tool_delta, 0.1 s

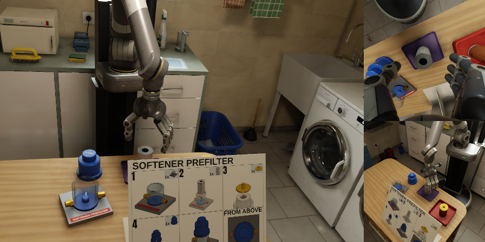R -42 663 999, 1 100 0, 98 -1 -19, 118, tips 0 -72 176, 30 69 178, 0 70 178, -30 69 178. Camera 814, 6 49 87, 99 -13 0

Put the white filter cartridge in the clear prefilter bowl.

R499496505501500500501t500500500i500500499m500500500r500500500
